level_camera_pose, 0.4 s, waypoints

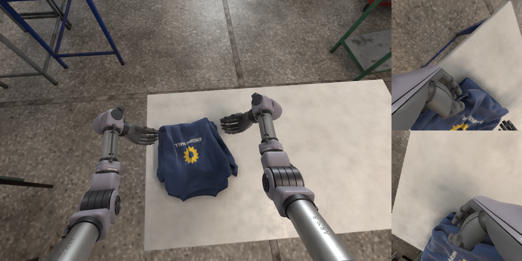R 132 794 355, -98 21 -2, 21 98 1, 21, tips 15 29 124, 22 65 126, 5 65 125, -12 65 121, -32 66 109. L -187 794 298, 98 21 1, 21 -98 0, 15, tips 15 -32 124, 22 -62 125, 5 -62 125, -12 -60 122, -31 -60 109. Base. Camera 881, 0 93 36, 100 0 0
R533698339402521498521598501021t500500500i500500500m500500500r500500500l500500500 L453698325598521501521402500015t500500500i500500500m500500500r500500500l500500500 B500500500

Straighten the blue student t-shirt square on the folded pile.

R538697340402520498520598500030t500495500i500505500m500504500r500505500l499503500 L448697324598519501519402500027t500507500i501493500m500492500r499491500l498490500
